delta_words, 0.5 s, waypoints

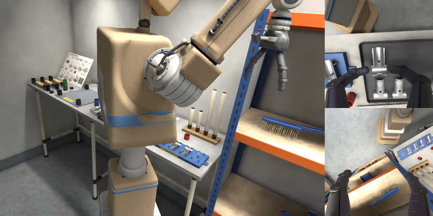R 338 138 642, 0 100 0, -34 0 94, 126, tips 0 -74 146, 0 74 147. L -107 623 1146, 0 100 0, -80 0 60, 40, tips 0 29 130, 0 -28 130. Base. Camera 670, 4 39 92, 99 -10 0

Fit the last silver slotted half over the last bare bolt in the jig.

R right 0 tipaway 0 L down 35 away 1 tipaway 0i500500500 B500500500
